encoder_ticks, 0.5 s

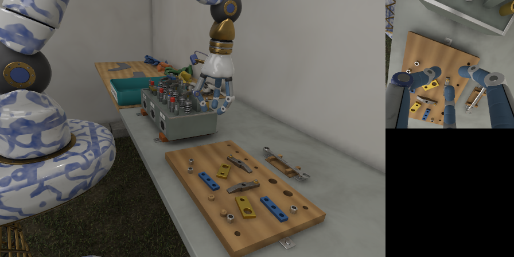R joints -11 24 -20 104 13 56 -6, 499 -26 136, -2 6 -100, 99 -17 -3, 33, tips 0 -24 147, 21 12 147, -21 12 147. Torso joints 514. Base. Camera 163 -577 354, 41 82 -41, 90 -43 4
1926,2318,1821,3228,2200,2685,1982,33,0,-24,147,21,12,147,-21,12,147,514,0,0,2048

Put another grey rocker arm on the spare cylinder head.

2121,2350,1909,3229,2143,2642,1397,33,0,-24,147,21,13,147,-21,12,147,514,0,0,2048
